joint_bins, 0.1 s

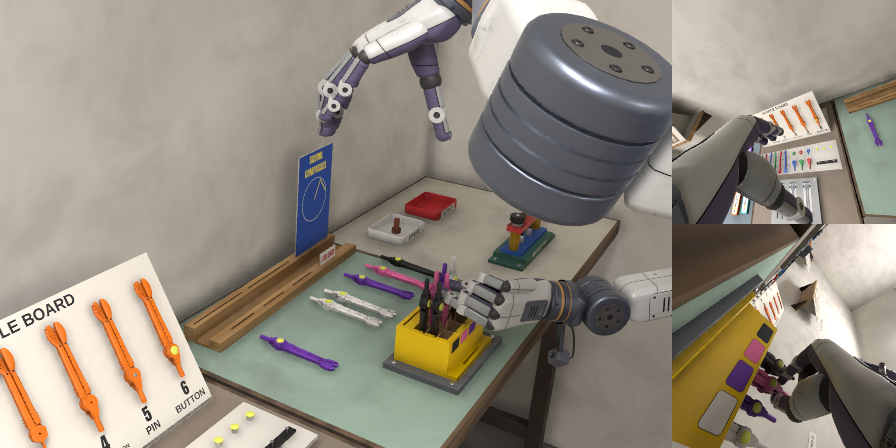R joints -32 22 -9 116 13 16 -94, 436 -224 124, 93 -33 14, 33 94 1, 4, tips 15 34 124, 16 61 127, 7 45 64, -10 42 57, -21 40 52. L joints 102 23 -74 106 69 -101 78, 523 20 432, 0 0 -100, -100 0 0, 96, tips 15 12 123, 21 -106 124, 4 -106 125, -13 -107 122, -28 -104 102. Torso joints 760. Base. Camera 444 787 643, 15 -91 -39, -98 -18 4

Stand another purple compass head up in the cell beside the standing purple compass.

128 128 128 128 128 128 128 16 128 128 128 128 128 127 128 128 130 128 127 130 128 128 129 128 128 128 128 128 128 128 255 128 128 128 128 128 128 128 128 128 128 128 128 128 128 128 128 128 128 128
